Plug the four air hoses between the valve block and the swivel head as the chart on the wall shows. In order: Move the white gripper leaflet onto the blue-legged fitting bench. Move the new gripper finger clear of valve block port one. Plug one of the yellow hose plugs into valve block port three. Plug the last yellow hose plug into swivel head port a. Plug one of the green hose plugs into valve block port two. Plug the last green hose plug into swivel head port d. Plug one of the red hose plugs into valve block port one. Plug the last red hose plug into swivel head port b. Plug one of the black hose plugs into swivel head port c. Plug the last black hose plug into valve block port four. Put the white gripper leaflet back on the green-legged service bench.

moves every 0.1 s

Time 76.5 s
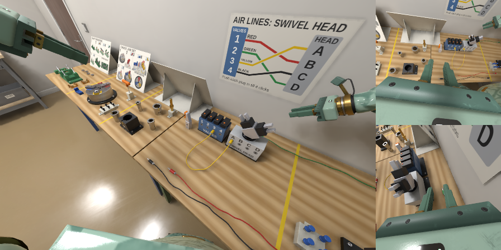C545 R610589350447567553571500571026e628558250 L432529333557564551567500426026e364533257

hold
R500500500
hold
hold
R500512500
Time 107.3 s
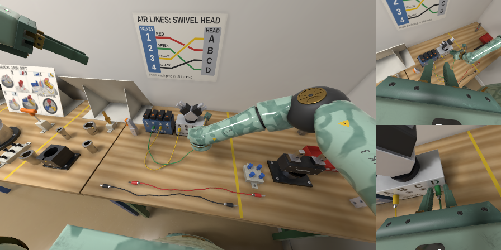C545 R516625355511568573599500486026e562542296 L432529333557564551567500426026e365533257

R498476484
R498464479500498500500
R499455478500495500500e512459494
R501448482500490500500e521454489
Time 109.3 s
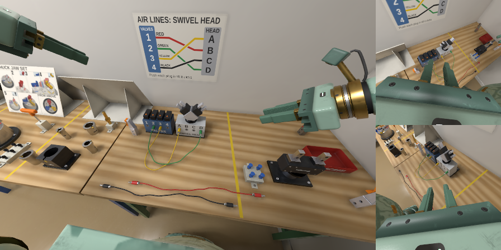C545 R550559311441566546561499580026e634524231 L432529333557564551567500425026e364533257

R526500474500487500500
R516500484500492500500
R508500493499496500500
R503500498
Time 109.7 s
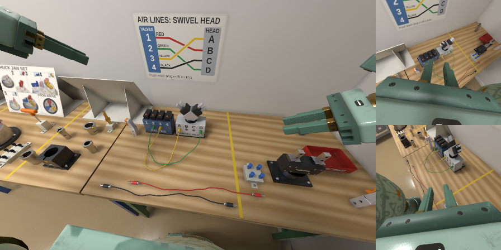C545 R560559302434566536547499588026e636532223 L432529333557564551567500426026e364534257

hold
R500500499
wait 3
B500501500
B499506500
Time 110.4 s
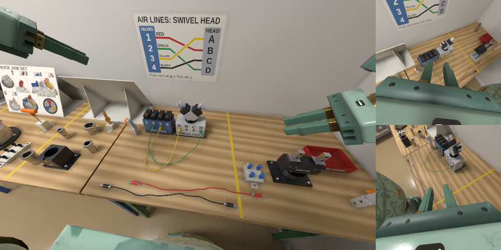C545 R560559302434566535547500588026e636532223 L432529333557564551567500426026e364534257

B498512500
B497518500
B496524500
B495530500
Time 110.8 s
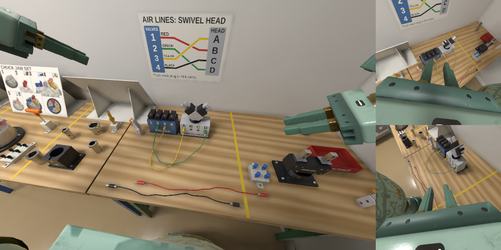C545 R560559302434566535547500588026e634532223 L432529333557564551567500426026e363534257

B495535500
B494540499
B493544499
B492546500
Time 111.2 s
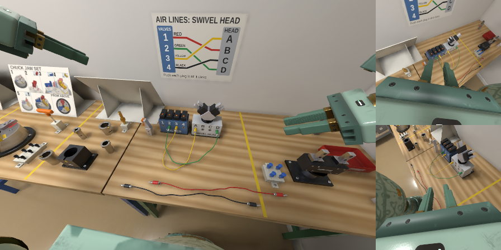C545 R560559302434566535547500588026e636532222 L431529333557564551567500426026e364534257

B492548500
B492550500
B492551500
B492550500
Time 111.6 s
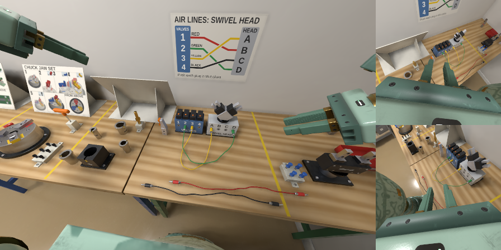C545 R560559302434566535547500588026e633532223 L432529333557564551567500426026e361534257

B492549500
B493547500
B493544500
B493540500
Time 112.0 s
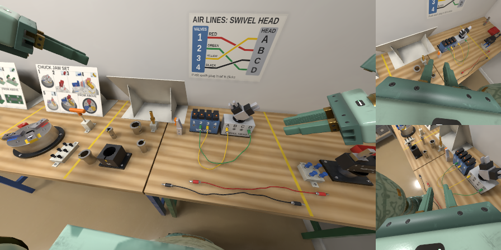C545 R560559302434566535547500588026e634532223 L432529333557564551567500426026e362534257

B494536500
B495531500
B496526500
B497520500
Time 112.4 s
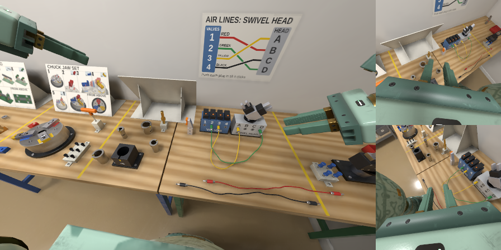C545 R560559302434566535547500588026e637532223 L432529333557564551567500426026e365534257

B498513499
B499507500
hold
hold
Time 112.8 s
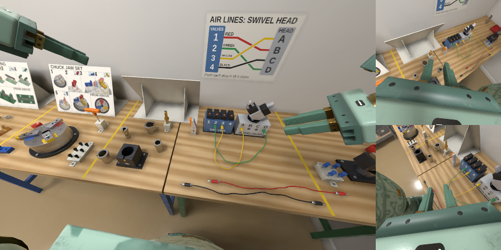C545 R560559302434566535547500588026e636532223 L432529333557564551567500426026e365534257

hold
hold
R500502499
R500513499500498500500
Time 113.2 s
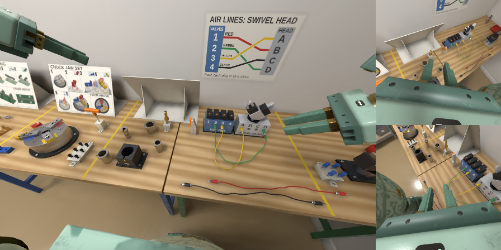C545 R560560302434566535547500588026e636532222 L432529333557564551567500426026e365534257

R501527500500496500500
R501541500500495500500
R500550499500494500500
R498553498500493500500
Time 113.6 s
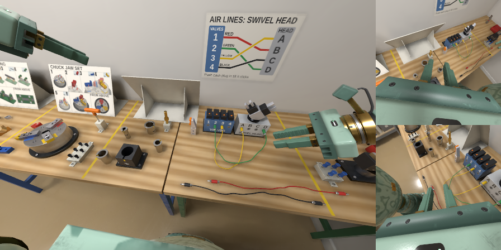C545 R560576302431566530540500592026e636535224 L432529333557564551567500426026e364534257

R494552497500492500500e499510515 Le500499500
R481546494500492499500
R468539491500492499500
R462536490500493500500
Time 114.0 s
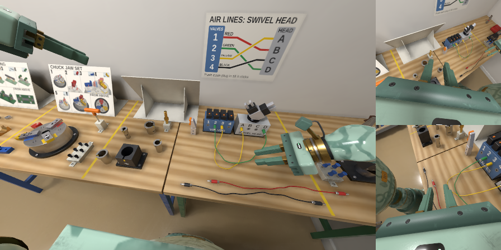C545 R553596299429567522529500596026e635538234 L432529333557564551567500426026e364533257

R463537489500493500500
R472542491500492500500
R482547494500493500500
R489543496500494500500
